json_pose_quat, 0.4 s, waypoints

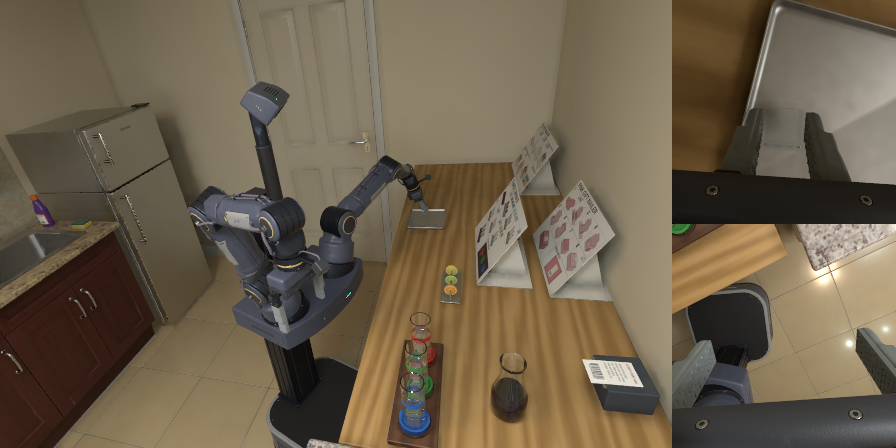R 402 -364 433, 0 0 -100, 0 -100 0, 110. L 110 843 38, 35 20 -92, 49 -87 0, 31. Base. Camera 908 -803 991, -57 67 -48, 80 59 -13
{"right": {"position": [0.402, -0.364, 0.433], "rotation": [0.000, 1.000, 0.000, 0.002], "gripper": 0.110}, "left": {"position": [0.110, 0.843, 0.038], "rotation": [0.053, -0.947, -0.249, -0.197], "gripper": 0.031}, "base": [0.000, 0.000, 0.000]}

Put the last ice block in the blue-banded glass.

{"left": {"position": [0.111, 0.839, 0.067], "gripper": 0.026}}
